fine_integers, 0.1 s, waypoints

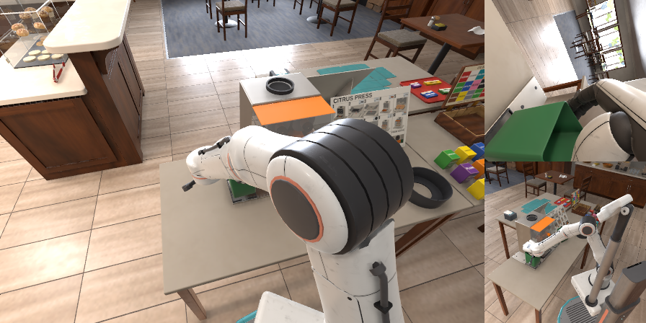R 548 392 172, 38 -41 -83, 82 57 9, 104, tips 22 5 177, 34 130 178, 9 131 178, -14 60 80, -31 60 72. Base. Camera 16 186 827, 63 23 -74, 34 -94 0
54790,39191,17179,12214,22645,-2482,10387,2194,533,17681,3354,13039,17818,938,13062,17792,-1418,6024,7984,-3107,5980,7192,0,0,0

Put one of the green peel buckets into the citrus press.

54707,39139,16391,12207,22636,-2469,8952,2276,3644,17568,3241,11477,17861,910,11423,17677,-1459,5986,8014,-3034,5949,7203,-44,29,0
